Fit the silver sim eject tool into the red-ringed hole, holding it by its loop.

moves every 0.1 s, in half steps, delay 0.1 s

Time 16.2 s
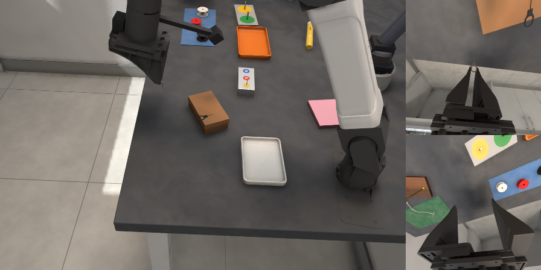C547 R515598504501600499483499401075 L482612390485599505486503401011

L598470545505514520500
L603472549507514520500
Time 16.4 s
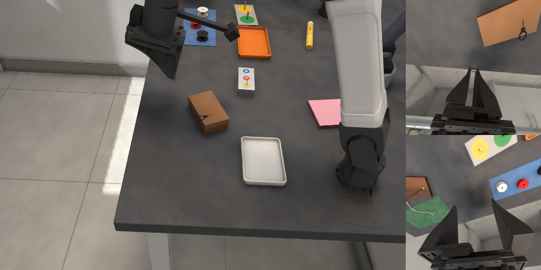C547 R515598504501600499483499401075 L489610392483598506482503402011

L613476552507516522500
L621480554507516522500
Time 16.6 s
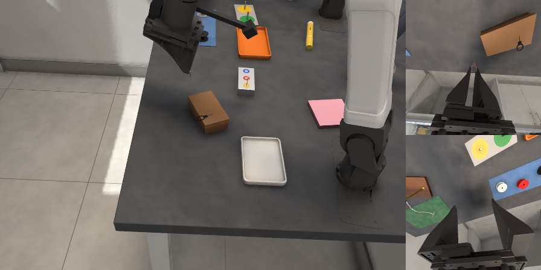C547 R515598504501600499483499401075 L499608396480598508476503403011

L621488552507518520500
L615492548507516518500
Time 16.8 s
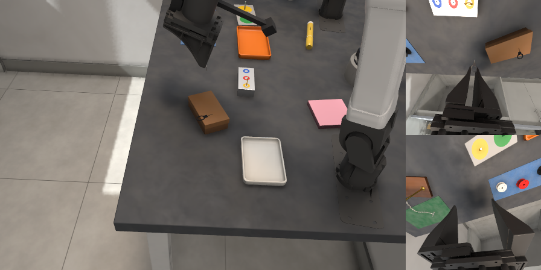C547 R515598504501600499483499401075 L505607398478597510472504404011

L594500539507514516500
L574504530505510514500
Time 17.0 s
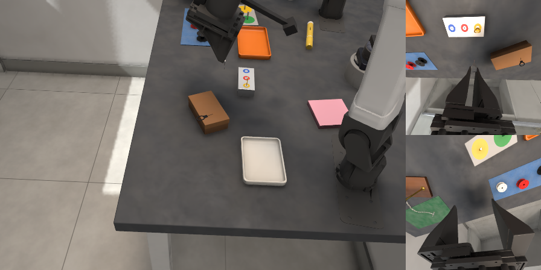C547 R515598504501600499483499401075 L515607402476596513466504406011

L553506521503508510500
L537506514
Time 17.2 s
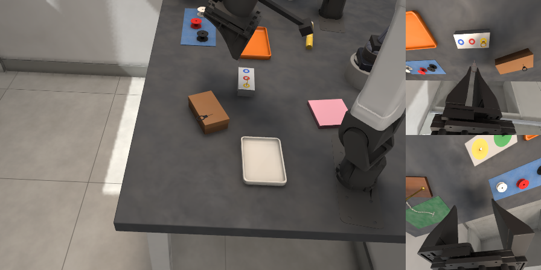C547 R515598504501600499483499401075 L521607404475596515461504408011

L522504509502502506500
hold
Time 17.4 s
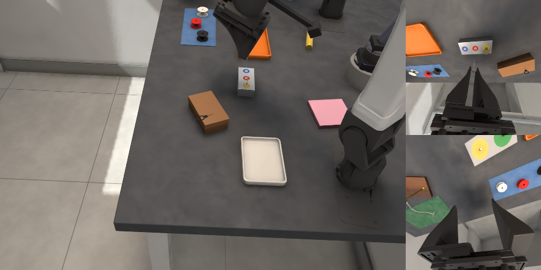C547 R515598504501600499483499401075 L525608405474595515459504409011

hold
L500498502502498506500
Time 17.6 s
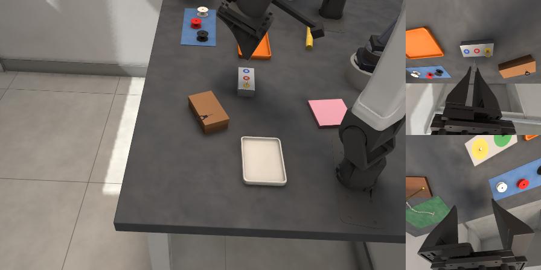C547 R515598504501600499483499401075 L526608406474595515458504409011

hold
hold
hold
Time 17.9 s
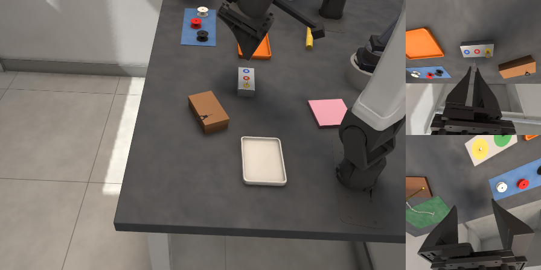C547 R515598504501600499483499401075 L526608406474595516459504409011

L500496500
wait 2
L496516498498498502500
L492534496494496502500
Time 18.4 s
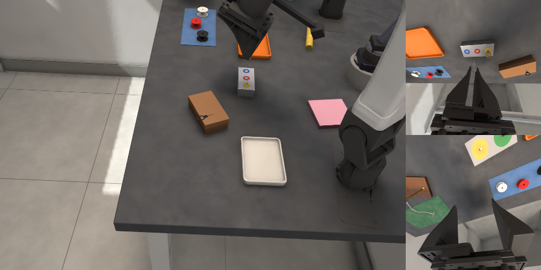C547 R515598504501600499483499401075 L526608406474595516459503409011

L492546494492496502500
L494552492490496501500
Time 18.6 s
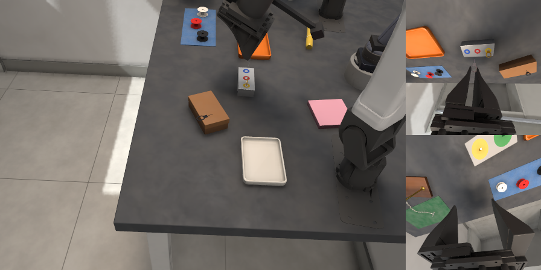C547 R515598504501600499483499401075 L526609406473595515459503409011

L497552490
L499544490492496498500
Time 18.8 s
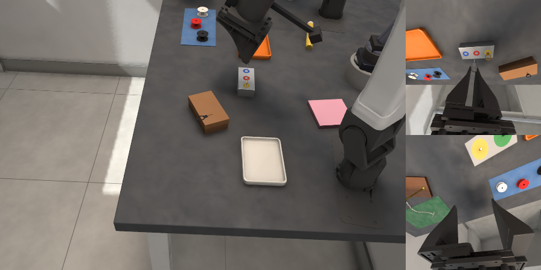C547 R515598504501600499483499401075 L526612405474596513459501409011

L500530492494498500500
hold
